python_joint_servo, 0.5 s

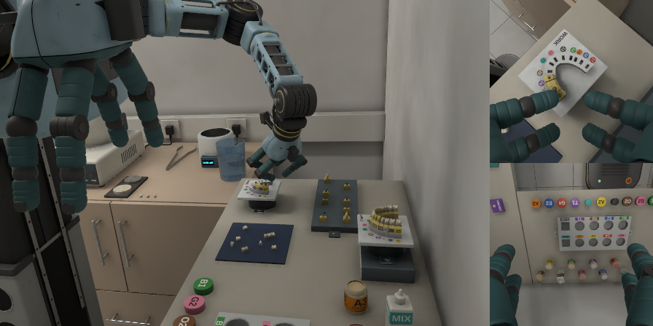R joints 20 107 -2 124 -66 96 122, 342 -360 374, 0 0 -100, 0 100 0, 112, tips 19 -66 131, 19 66 131, -19 66 131, -19 -66 131. L joints 82 47 -114 104 -97 90 103, 360 275 90, -31 35 -88, 73 68 1, 21, tips 19 18 109, 19 -18 109, -19 -19 109, -19 18 109. Torso joints 831. Base. Camera 541 -655 489, -24 90 -36, 97 23 -8
right.servo_j([0.341, 1.867, -0.028, 2.169, -1.155, 1.671, 2.136])
right.gripper.move(0.112)
right.move_thumb(0.019, -0.066, 0.131)
right.move_index(0.019, 0.066, 0.131)
right.move_middle(-0.019, 0.066, 0.131)
right.move_ring(-0.019, -0.066, 0.131)
left.servo_j([1.435, 0.821, -1.989, 1.808, -1.701, 1.573, 1.791])
left.gripper.move(0.021)
left.move_thumb(0.019, 0.018, 0.109)
left.move_index(0.019, -0.018, 0.109)
left.move_middle(-0.019, -0.019, 0.109)
left.move_ring(-0.019, 0.018, 0.109)
torso.move(0.831)
base.move(0.000, 0.000, 0.000)

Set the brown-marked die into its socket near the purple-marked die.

right.servo_j([0.344, 1.866, -0.030, 2.169, -1.154, 1.671, 2.136])
left.servo_j([1.443, 0.581, -1.960, 1.502, -1.782, 1.514, 1.308])
left.gripper.move(0.020)
left.move_index(0.019, -0.019, 0.109)
